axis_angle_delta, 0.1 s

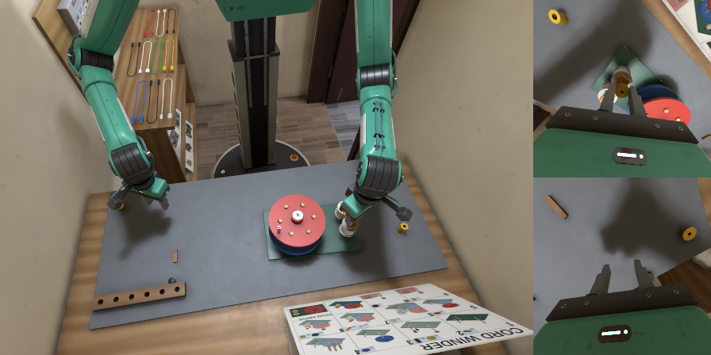R 389 -414 80, 0 1 -100, -53 -85 -1, 44. L 597 118 135, 0 0 -100, 38 -92 0, 25. Base. Camera 878 -198 851, -54 14 -83, 24 97 0

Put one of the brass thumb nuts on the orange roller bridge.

right position: 0.0 0.0 0.0
left position: 0.0 0.2 -0.5; gripper: 1.2
base: 0.0 0.0 0.0
